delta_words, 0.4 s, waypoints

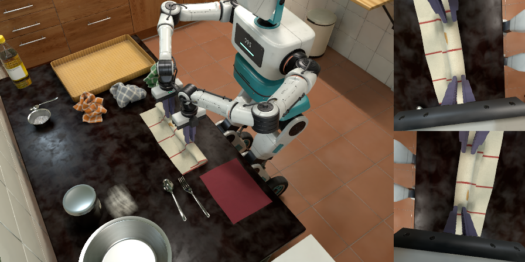R -121 1085 1014, 0 100 -1, -85 0 -52, 13. L -29 1085 867, 0 100 -1, 85 1 52, 14. Base. Camera 1897, 0 77 64, 100 0 0

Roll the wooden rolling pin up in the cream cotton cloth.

R left 9 down 3 near 5 tipaway 0 L left 9 down 3 near 6 tipaway 0
